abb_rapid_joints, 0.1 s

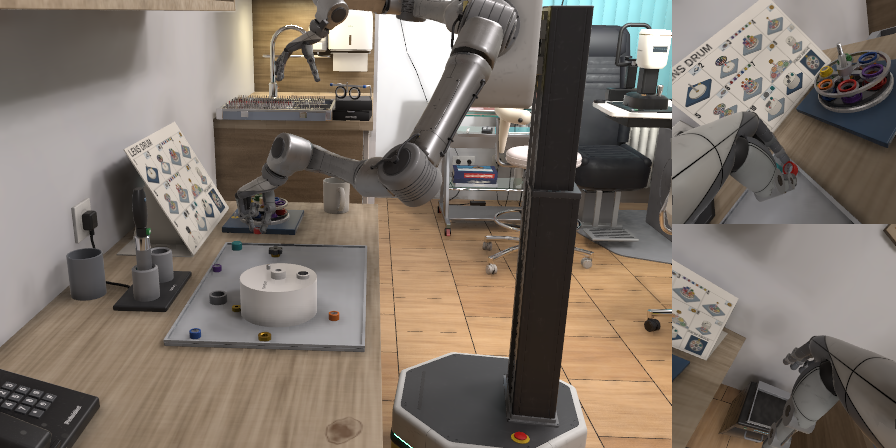R joints 71 77 -60 106 -113 69 -126, 633 -295 380, 0 0 -100, 100 -8 0, 104, tips 9 -10 133, 25 112 135, 7 113 135, -11 113 131. L joints 18 39 -40 104 21 -58 35, 610 240 60, 0 0 -100, -96 27 0, 7, tips 16 -33 134, 17 -65 136, 7 -47 73, -11 -44 65. Torso joints 808. Base. Camera 117 1794 574, 18 -94 -30, -98 -19 1
T_ROB_R: MoveAbsJ [70.6,76.6,-60.5,105.6,-113.2,69.2,-125.6], vmax, fine, tool0;
T_ROB_R: g_MoveTo 103.7;
T_ROB_R: Set_thumb [8.8,-10.0,133.1];
T_ROB_R: Set_index [24.9,112.3,134.9];
T_ROB_R: Set_middle [6.5,112.7,135.3];
T_ROB_R: Set_ring [-11.4,113.1,131.3];
T_ROB_L: MoveAbsJ [18.3,39.4,-40.1,103.7,21.3,-58.4,35.0], vmax, fine, tool0;
T_ROB_L: g_MoveTo 6.7;
T_ROB_L: Set_thumb [15.7,-33.3,133.9];
T_ROB_L: Set_index [17.2,-65.2,135.6];
T_ROB_L: Set_middle [7.3,-47.2,73.1];
T_ROB_L: Set_ring [-10.5,-43.6,64.7];
Set_torso [808.0];
Set_base [0.0,0.0,0.0];

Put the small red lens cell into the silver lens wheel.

T_ROB_R: MoveAbsJ [70.6,76.6,-60.5,105.5,-113.2,69.1,-125.7], vmax, fine, tool0;
T_ROB_L: MoveAbsJ [21.3,35.5,-41.3,105.1,19.5,-65.0,38.1], vmax, fine, tool0;
T_ROB_L: g_MoveTo 0.0;
T_ROB_L: Set_thumb [16.7,-45.0,131.1];
T_ROB_L: Set_index [18.7,-54.8,132.4];
T_ROB_L: Set_middle [7.3,-47.1,71.0];
T_ROB_L: Set_ring [-10.5,-44.5,62.7];
